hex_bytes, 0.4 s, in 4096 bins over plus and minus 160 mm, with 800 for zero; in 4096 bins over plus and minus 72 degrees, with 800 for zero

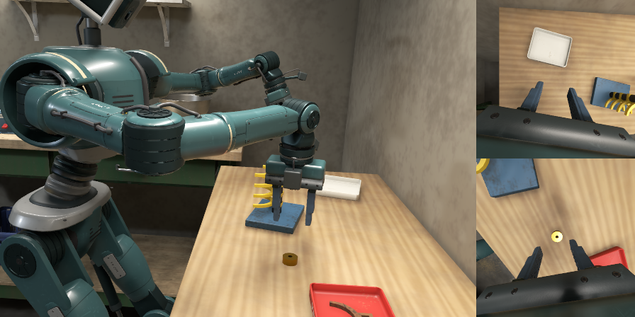R 125 338 801, 2 100 7, 96 0 -27, 54. L 174 246 1277, 41 90 -13, -29 0 -96, 48. Base. Camera 441, 1 27 96, 100 -4 0

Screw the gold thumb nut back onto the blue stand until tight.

7C48079D18117AE60B830800800800800800800902800800800
